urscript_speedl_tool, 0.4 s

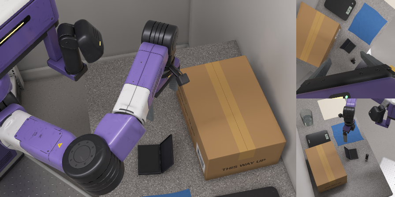R -5 1076 747, 0 100 0, -57 0 -82, 110. Camera 2317, -3 82 58, 100 4 0

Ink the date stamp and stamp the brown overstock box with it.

speedl(in_tool([-0.103, 0.017, 0.103, -0.02, 0.20, 0.14]), a=5)
rq_move(65)
